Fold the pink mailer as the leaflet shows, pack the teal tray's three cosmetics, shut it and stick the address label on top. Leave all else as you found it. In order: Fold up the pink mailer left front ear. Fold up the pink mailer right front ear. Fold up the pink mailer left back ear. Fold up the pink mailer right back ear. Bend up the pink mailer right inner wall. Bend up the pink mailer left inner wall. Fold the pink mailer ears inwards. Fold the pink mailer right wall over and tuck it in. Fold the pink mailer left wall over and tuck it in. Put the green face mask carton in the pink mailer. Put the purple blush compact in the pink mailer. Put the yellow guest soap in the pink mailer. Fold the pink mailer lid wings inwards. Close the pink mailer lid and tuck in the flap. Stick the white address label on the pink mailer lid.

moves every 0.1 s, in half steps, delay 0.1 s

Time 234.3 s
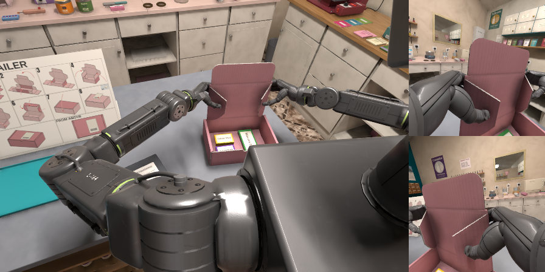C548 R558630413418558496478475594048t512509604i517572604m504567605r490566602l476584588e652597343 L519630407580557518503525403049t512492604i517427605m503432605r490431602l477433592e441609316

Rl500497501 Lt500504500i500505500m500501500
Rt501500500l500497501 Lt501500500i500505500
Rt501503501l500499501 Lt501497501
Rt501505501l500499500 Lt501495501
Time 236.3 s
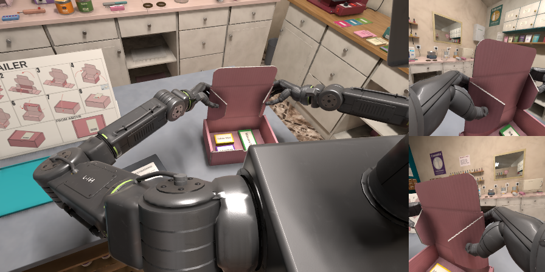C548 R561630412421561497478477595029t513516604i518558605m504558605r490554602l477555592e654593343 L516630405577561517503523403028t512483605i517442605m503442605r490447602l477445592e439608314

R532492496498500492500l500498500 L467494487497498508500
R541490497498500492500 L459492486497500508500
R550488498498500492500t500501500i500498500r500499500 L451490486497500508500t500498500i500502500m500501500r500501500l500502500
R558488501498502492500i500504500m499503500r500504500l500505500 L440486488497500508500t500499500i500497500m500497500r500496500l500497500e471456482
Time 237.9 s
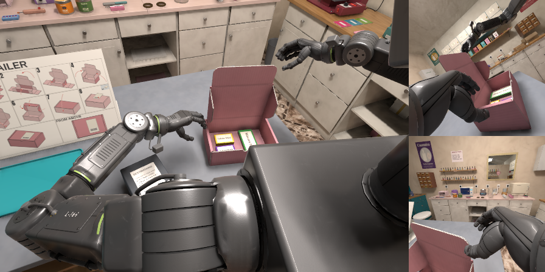C548 R564597416428570501485483597042t513512604i518567605m503566605r490567602l477569592e657577343 L502643378557580518431559457042t512488605i517433605m503433605r490433602l477431591e434615294

R380464480500504500500 L534548479519520508500
R404472484 L532538493
R440482488
hold
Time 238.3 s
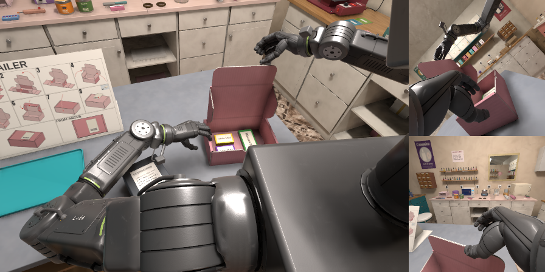C548 R546592414429570502486483598042t513512604i518567605m503566605r490567602l477569592e647576353 L507651375556580520424559473042t512488605i517433605m503433605r490433602l477431591e438620294

L505502496
hold
R501498498
L501498498
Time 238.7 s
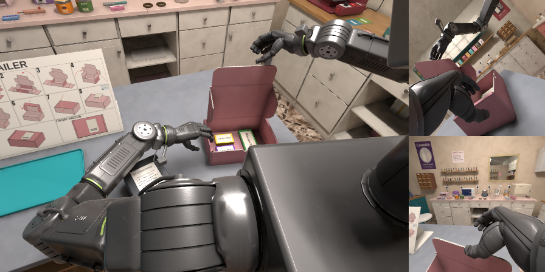C548 R544591413428570503487483598042t513512604i518567605m503566605r490567602l477569592e645576354 L507651375556581520424559473042t512488605i517433605m503433605r490433602l477431591e439620294

Rt500501500i500499500
R489506495t500505500i500495500m500495500r500495500l500495500 L500502500
R474516489503500499500t500505500 L499510504
R460526484504498501500t500505500i500495500m500495500r500495500l500495500 L499516509
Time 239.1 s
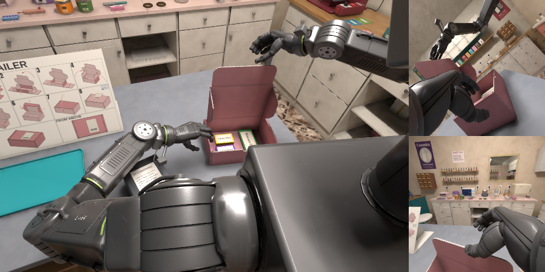C548 R543592413428570503487483598037t513515604i518564605m503564605r490564602l477566592e645576354 L507652375556581520424559473042t512488605i517433605m503433605r490433602l477431591e439620294

R454532483506498502500t500504500i500495500m500495500r500495500l500495500 L498518513500498500500
R453532484t500504500i500495500m500495500r500495500l500495500 L498520510
R457532485t500504500i500495500m500495500r500495500l500495500 L501520506
R460530487t500504500i500495500m500495500r500495500l500495500 L500520500
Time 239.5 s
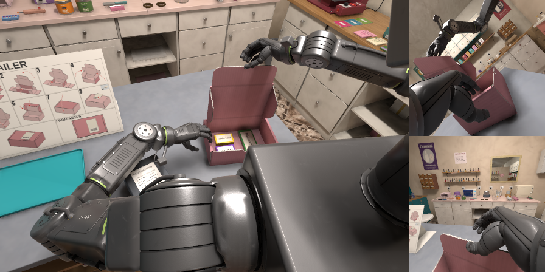C548 R535597411428569504486480597025t513520604i518558605m503557605r490558602l476560592e640580357 L507655378556580520425559472042t512488605i517433605m503433605r490433602l477431591e440622295

R466530489t500504500i500494500m500495500r500495500l501495500 L501520498
R471528492t500504500i500494500m500495500r500495500l501494500 L501516498
R473528493t500504500i500494500m500495500r500495500l500494500e473514511
R480522498t500505500i500494500m500495500r500495500l500495500
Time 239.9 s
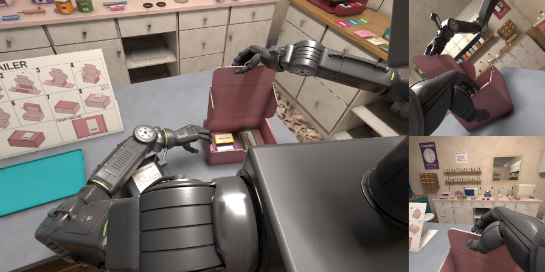C548 R530602409428569504486480597014t513524605i518551606m503551605r490552602l477553592e636584358 L507657378556580521425560472044t512488605i517432605m503431605r490433602l477431591e442624295

Rt500505500i500494500m500495500r500495500l500495500 Li500502500m500504501
R496504499t500505500i500494500m500495500r500495500l500494500 Li500503500
Rt500505500m500495500r500495500l500495500 Lm500505501
R502502494512500501500t500505500i500497499m500496500r500496500 Lm500506501
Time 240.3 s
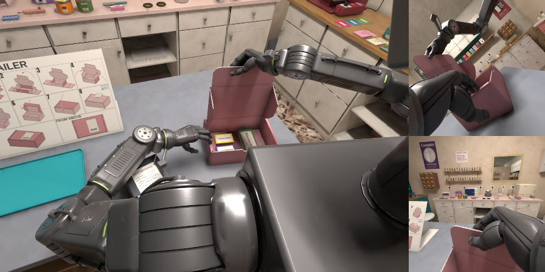C548 R527604409428569504486480597002t513530605i518545606m503545605r490545602l476546592e633585359 L507657378556580521425560472044t512488605i518432605m503430605r490433602l477431591e442624295

R502502490529500503500t500509497i499493498m500498499r500495500l500496500 Li500504500m500506501
R504504483544500506500t503525488i498484493m501494496r500495500l500495500 Lm500507501
R505504482550500508500t505537475i498475486m501490493
R505506479555500509500t506539472i497473484m501489493r501493496 Lm500507501
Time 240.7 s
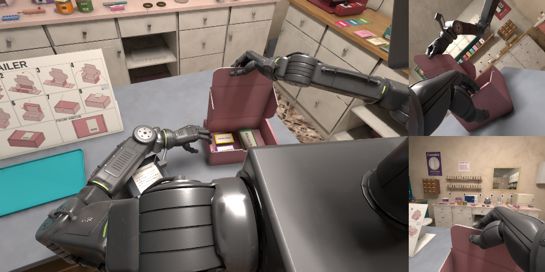C548 R528604408427567515486465592000t514533604i519544606m504542605r489540603l476541592e634590358 L507657378557580521425560472044t512488605i518433605m503431605r490433602l477431591e442624295

R505506479555500509500i495472484m500489494r502493496 Lm500508501
R505506479556500510500t504537474i497471483 Lm500508500
R505508482556500510500e497588454 Li500503500m500508500
R505512479555500509500r500497498
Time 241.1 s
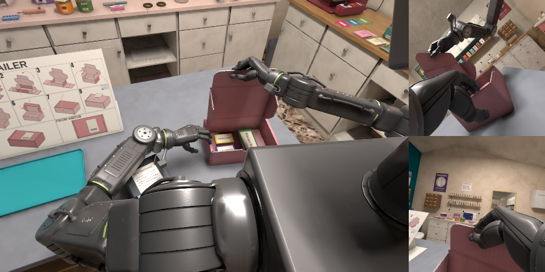C548 R528605405424556533488438578000t515534604i518545606m504541604r490538602l477539592e636603353 L507657378557580521425561472043t512488605i518433606m503431606r490433602l477431591e442624295

R505516475555500509500 Li500503499m500509499
R505518472552502509500
R506520470552502509500 L503510499
R506524470551502511500e459616404 Lm500509499
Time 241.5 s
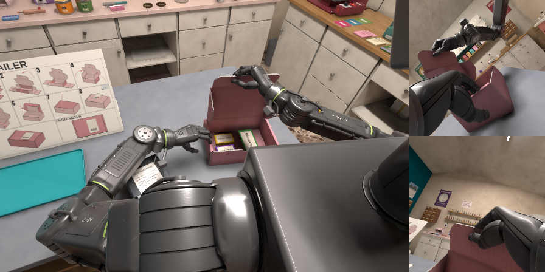C548 R529606402421541546491418556000t516534604i518545606m505541604r490537601l477539592e635617344 L507657378557580521425561473042t512488605i517434605m503432605r490433602l477431591e442624295

R506526470549502510500e451610398
R507532473541502507500e460580417 L497502501
R505536475534502504500 L490488500i501502500m500510499
R505536475528502505500 L484472520497502505500e486478520
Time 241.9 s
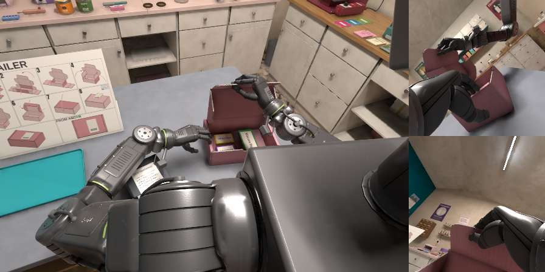C548 R529609397420524555494406533000t516535603i518544606m505542605r489539602l477539592e630633330 L506657377557580521425560472042t512488605i518434605m503432606r490433602l477431591e442624295

R505536475525500505500t502536474i497470482m500489493r502494497 L482456551498504503500i500500501m500505499e496476548
R506534477524498504500t502536475l502498499 L481448584499506504500i499498501m500495501
R504534481522498503500 L480444610501508503500m500493501
R505532486519498504500 L482444624499510504500i500499500
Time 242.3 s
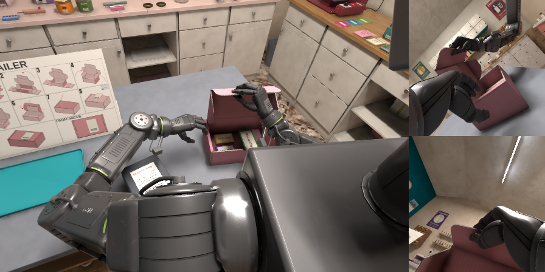C548 R530614393420514559497402519000t514535603i518544606m503543605r489541603l476541593e631633328 L503651386556581519423559474039t512488605i518434606m503438605r490433602l477431591e442621302

R504530488517498504500i497472483r502491495l504496498 L485444631499510504500m500497500
R504530491515500503500 L511448614499510504500
R504530491515500503500 L551456589499510504500
R503530492513500502500i497474485 L593468559501510503500e564474576
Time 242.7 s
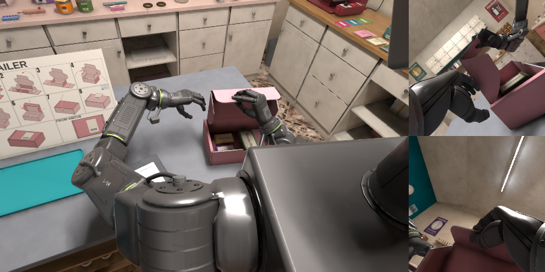C548 R530617392420506560498400508000t513533604i518542605m503543605r490543603l476542593e632632330 L502642406555582515421557478042t512488605i518434606m503433605r490433602l477431591e451616322

R503528492512498504500 L621478535501508503500e561486557
R503528495510498502500t505539473i497476486m502489494r501490495 L627488517
R502528497510498502500 L613496502
R502526497506500502500 L581500495
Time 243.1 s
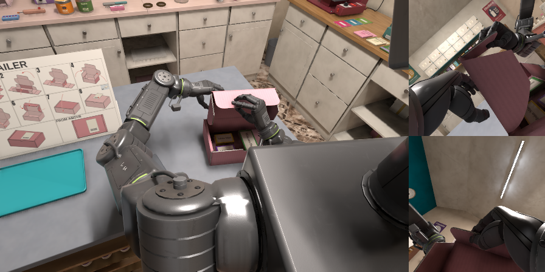C548 R530620390420500560499400498000t512532604i518541605m502543605r488543603l476543593e631631332 L520639412555583512419556482042t512488605i518434606m503433605r490433602l477431591e461613333

R503520499i497478487r504488494
hold
Rm503489494r505486493l505493497 L508500498500502500500
R502512504494498501500
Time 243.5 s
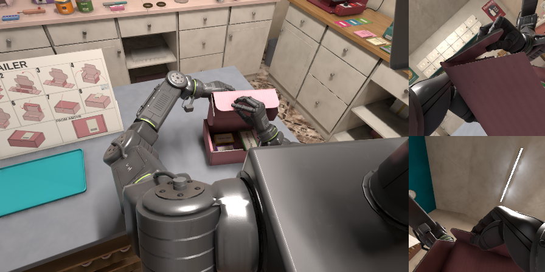C548 R530621390420497560500400494000t511532604i518540605m501543605r487544603l476543593e630631332 L527639411555583512419556482042t512488605i518434606m503433605r490433602l477431591e464615334

hold
Ri497479488r503488494l504493497
hold
Rt504531484i498485492m503492496r502491496l503495498 Lt500496500i500504500m500504500r500504500l500505500
R502506501t501510497i499495498m501498499r500497499l501498500 L502500501t500491500i500509500m500509500r500509500l500510500
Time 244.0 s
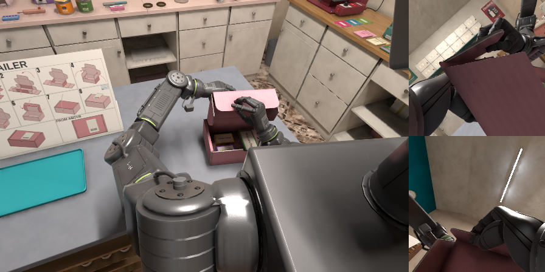C548 R530622390420496560500400494000t511532604i518540605m502543605r490544603l476544593e630631332 L528639411555583512419556483042t512488605i518434606m503433605r490433602l477431591e465614334

R501502498t500499500i500501500m499501500r499500500l500501500 Lt500488500i500513500m500512500r500512500l500513500
R501504496t499499500i500501500r499501500l499501500 L501500498t500489500i500512500m500512500r500512500l500511500
R500510493t500499499i500501500m499502500r500501499l501500499 L501500496t500496500i500507500m500506500r500506500l500505500
R501516488t500498500i500502500m499502500r500502499l500502500 L500500490t500497500m500504500r500504500l500503500
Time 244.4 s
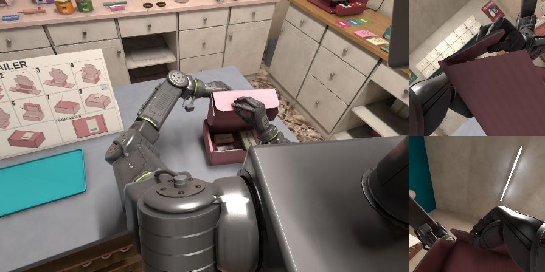C548 R530622390420497560500400496002t511529605i518543605m501545606r488547604l475547594e630631332 L528639412555583512419556482016t512476605i518448606m503447606r490447603l477446591e465615334

R500524486t500495499i500510500m500507499r501506499l501507499 L501500488t500499499i500502499
R501528484497500501500t501491500i500516500m500512499r501509499l502513498 L500500486t501491497i500505498m500503498
R501532484494500501500t501487500i500519498m502517498r502515498l502517497 L501502484t500497500i500499500m500500499
R503534482491500499500t501484501i500517500m502519498r501515497l503518497 L503502482t501495499i500502499m500502499
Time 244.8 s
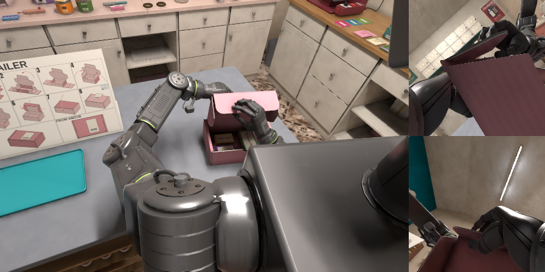C548 R531626388420498559500400496021t512523604i518555605m501557605r489558603l477558592e630632331 L528639410555583512419556482007t513471603i518452604m503450604r490449603l477447591e464615333

R502534480487500498500t501486500i500513500m503520497r502516496l503518496 L503502482t501488496i499507498m500504499
R503534478482500497500t500493500m503511500r502513497l502511498 L503504482t502480491i499512496m501506498
R504532476480500498500m501500502r500505500l502506499 L504504481t499506502i500496501m500498501
R503534475475500497500m499494502r499497502l500502500e508514467 L504506481t499512504
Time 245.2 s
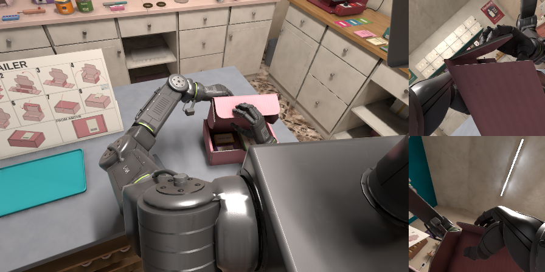C548 R531631385420503560499400504053t512508604i518570605m504577603r491577599l480578589e631634328 L528640408555583512419556482000t513461600i517455604m504454603r490449603l477447591e462616331

R504534473473500496500r499494502e511514464 L502508480t500510504
R503538471469500496500l499500501 L503508478500500500500i501495502m500498501
R504538469465500495500m500496500r499492502l497495502 L503512478t502504501
R503540468462500495500m500496500r498490502l497493503 L503514478t503505501i501497501
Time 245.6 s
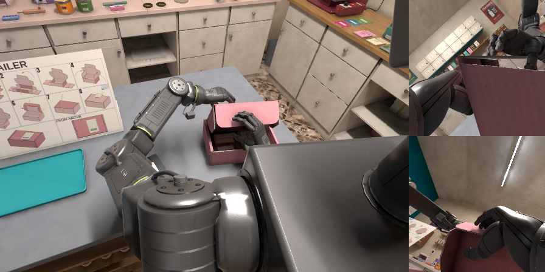C548 R532637380420514559497402519051t512508604i518571605m503572605r491578601l479580589e633636322 L529641405555583512419556482006t510469604i517450605m503450605r490449603l477447591e461618329

R504542466462498495500m500499500r498488501l499494502 L505516479t504506502
R503544468465498495500r498488500l499496501 L504518481t505507502i500499500
R503544471467498494500r498491500 L503520482t506507502i500501500
R503540475472500495500l498497501 L503520482t507508502
